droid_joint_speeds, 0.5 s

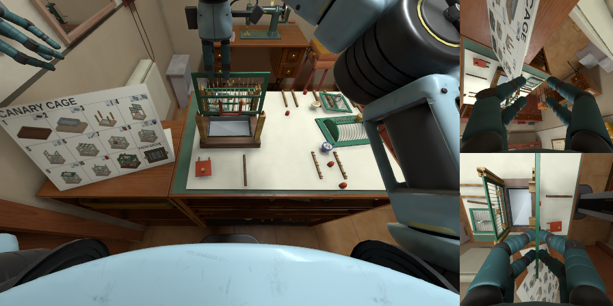R joints 112 -2 -82 53 104 -109 -123, 497 32 324, -1 -1 -100, -100 -2 1, 0, tips 19 -5 131, 19 8 130, -19 8 131, -19 -6 130. L joints 96 66 -57 67 97 -105 -139, 524 443 352, 34 -35 -87, 82 57 9, 31, tips 19 23 131, 19 -23 131, -19 -23 131, -19 23 131. Torso joints 712. Base. Head 0 57. Camera 124 3 538, 54 0 -84, 0 -100 0

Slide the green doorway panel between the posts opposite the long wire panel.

[-0.04, 0.02, -0.01, 0.06, -0.02, 0.03, 0.02, 1.00, 0.000, 0.000, 0.000, 0.000, 0.000, 0.000, 0.000, 0.000, 0.000, 0.000, 0.000, 0.000, 0.00, 0.00, 0.00, 0.00, 0.00, 0.00, 0.00, 0.72, 0.000, 0.000, 0.000, 0.000, 0.000, 0.000, 0.000, 0.000, 0.000, 0.000, 0.000, 0.000, 0.000, 0.000, 0.000, 0.000, 0.00, 0.00]
